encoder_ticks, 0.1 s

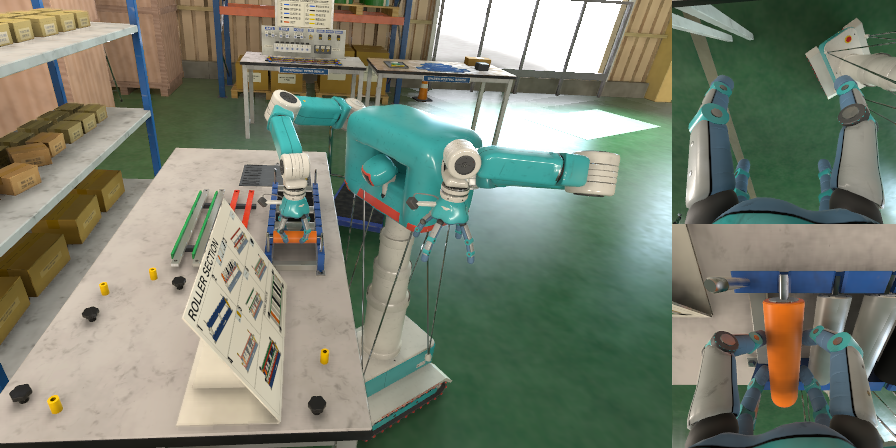R joints 106 18 -94 76 -71 73 59, 453 37 939, 0 1 -100, -96 -27 -1, 49, tips 0 -31 122, 31 0 122, 0 32 123, -31 0 123. L joints 96 116 -79 133 -66 92 -41, 275 420 1066, 0 0 -100, 21 -98 0, 126, tips 0 73 123, 73 0 123, 0 -73 123, -73 0 123. Torso joints 425. Base. Camera 976 961 1586, -51 -70 -49, -83 56 6
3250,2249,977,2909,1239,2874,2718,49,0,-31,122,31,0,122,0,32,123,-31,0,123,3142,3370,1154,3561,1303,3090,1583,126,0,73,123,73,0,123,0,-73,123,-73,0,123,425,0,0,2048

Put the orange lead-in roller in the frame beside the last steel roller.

3249,2250,976,2909,1237,2872,2718,34,0,-19,118,16,0,117,0,14,117,-14,0,116,3142,3370,1154,3561,1303,3090,1583,126,0,73,123,73,0,123,0,-73,123,-73,0,123,425,0,0,2048
